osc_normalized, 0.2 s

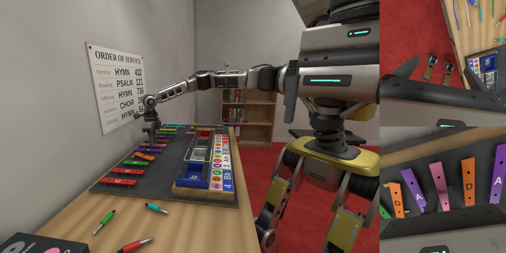R 467 -539 33, 0 0 -100, -68 -73 0, 23. L 436 140 284, 0 0 -100, 26 -97 0, 110. Base. Camera 732 220 351, -51 -81 -29, -84 54 -3

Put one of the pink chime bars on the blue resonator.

[0.005, 0.032, 0.076, 0.000, 0.000, 0.000, 0.99, 0.000, 0.000, 0.000, 0.000, 0.000, 0.000, -1.00, 0.000, 0.000, 0.000]
